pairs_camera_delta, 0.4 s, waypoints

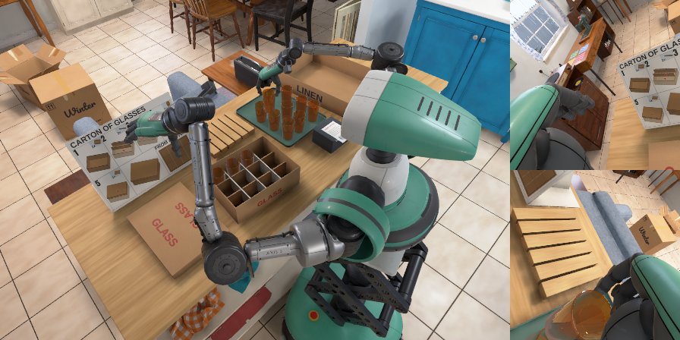R 55 -318 1370, 6 66 75, -98 -9 15, 32, tips 15 13 124, 15 77 125, 7 45 63, -10 41 57, -22 41 52. L -247 -67 840, -20 56 80, 90 42 -7, 96, tips 15 12 123, 21 -106 124, 4 -106 125, -13 -107 122, -28 -104 102. Base. Camera 1029, -5 -66 -75

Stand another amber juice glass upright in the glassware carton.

R: position x=-21 y=+80 z=-69 rotation rx=-0.1 ry=-0.4 rz=-0.6 grip=-15 thumb thumb_x=+1 thumb_y=+15 thumb_z=-2 index index_x=+1 index_y=-15 index_z=-3 middle middle_x=+0 middle_y=+0 middle_z=-1 ring ring_x=+0 ring_y=+1 ring_z=-1 little little_x=+0 little_y=+0 little_z=+0 | L: position x=+0 y=+0 z=+0 thumb thumb_x=+0 thumb_y=+0 thumb_z=+0 | base forward=+0 left=+0 turn_left=+0.0
